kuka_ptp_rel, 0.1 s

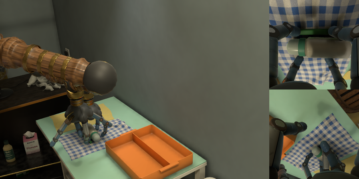R joints 52 80 -127 134 55 -73 2, 410 -181 128, 0 0 -100, 2 100 0, 54, tips 0 -37 179, 146 0 157, 0 37 178, -146 0 157. L joints 31 46 -100 101 45 -90 27, 517 -22 32, 0 0 -100, -69 73 0, 95, tips 0 58 179, 56 1 178, 0 -57 179, -57 -1 179. Torso joints 485. Base. Camera 31 -1411 900, 44 80 -40, 86 -51 -7

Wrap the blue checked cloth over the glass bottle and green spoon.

L: PTP_REL {A1 0.05, A2 0.07, A3 0.09, A4 0.26, A5 0.08, A6 -0.23, A7 0.07}
L: GRIP(96.1)
